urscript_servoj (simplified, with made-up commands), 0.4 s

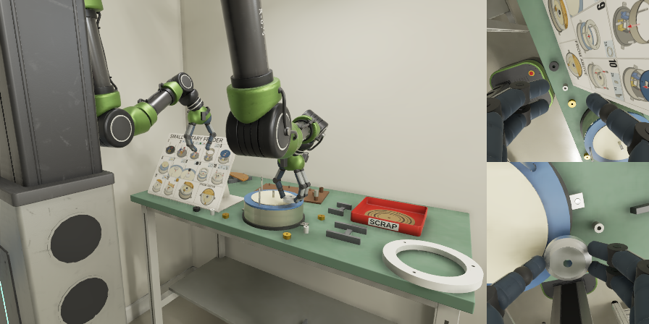R joints -8 10 83 37 -84 103, 535 -99 112, 0 -3 -100, -12 -99 3, 42, tips 0 -31 145, 12 28 146, -12 28 146. L joints 12 2 115 22 -83 149, 511 273 243, 0 0 -100, 92 -39 0, 38, tips 0 28 146, 12 -27 147, -12 -27 147. Torso joints 826. Base. Camera -270 -506 409, 79 58 -20, 59 -80 -1
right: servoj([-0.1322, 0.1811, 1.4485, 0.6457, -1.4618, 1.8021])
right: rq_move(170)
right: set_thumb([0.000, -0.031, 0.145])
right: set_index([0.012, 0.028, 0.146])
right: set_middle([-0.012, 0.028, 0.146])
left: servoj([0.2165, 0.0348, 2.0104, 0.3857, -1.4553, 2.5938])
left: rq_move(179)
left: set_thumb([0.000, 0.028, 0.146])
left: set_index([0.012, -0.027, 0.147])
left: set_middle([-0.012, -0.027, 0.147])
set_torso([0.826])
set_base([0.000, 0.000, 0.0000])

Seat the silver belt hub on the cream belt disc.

right: servoj([-0.2807, 0.3949, 1.2103, 0.6621, -1.4480, 1.7770])
right: rq_move(200)
right: set_thumb([0.000, -0.022, 0.143])
right: set_index([0.012, 0.020, 0.144])
right: set_middle([-0.012, 0.021, 0.145])
left: servoj([0.2170, 0.0328, 2.0134, 0.3864, -1.4557, 2.5937])
set_base([0.000, 0.000, 0.0002])
